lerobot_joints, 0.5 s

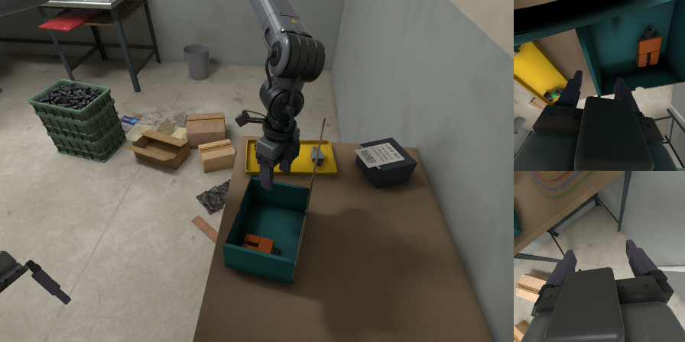R joints 12 59 -90 121 52 -47 46, 328 -234 117, 71 3 -71, 1 -100 -3, 94. L joints 63 42 -87 84 -72 -18 123, 483 267 131, 0 0 -100, -10 -100 0, 61. Torso joints 606. Base. Camera 729 -185 651, -39 59 -70, 83 56 1
{"right_j1.pos": 11.7, "right_j2.pos": 58.6, "right_j3.pos": -89.5, "right_j4.pos": 120.9, "right_j5.pos": 52.1, "right_j6.pos": -46.6, "right_j7.pos": 46.1, "right_grip.pos": 100, "left_j1.pos": 63.2, "left_j2.pos": 42.1, "left_j3.pos": -87.4, "left_j4.pos": 83.7, "left_j5.pos": -71.8, "left_j6.pos": -17.7, "left_j7.pos": 122.8, "left_grip.pos": 65, "t1.pos": 605.9, "forward.pos": 0.0, "left.pos": 0.0, "turn_left.pos": 0.0}

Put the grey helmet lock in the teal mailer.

{"right_j1.pos": 11.7, "right_j2.pos": 58.6, "right_j3.pos": -89.5, "right_j4.pos": 121.0, "right_j5.pos": 52.3, "right_j6.pos": -46.7, "right_j7.pos": 46.0, "right_grip.pos": 100, "left_j1.pos": 64.5, "left_j2.pos": 56.2, "left_j3.pos": -91.9, "left_j4.pos": 88.3, "left_j5.pos": -65.9, "left_j6.pos": -13.2, "left_j7.pos": 94.2, "left_grip.pos": 65, "t1.pos": 605.2, "forward.pos": 0.0, "left.pos": 0.0, "turn_left.pos": 0.0}
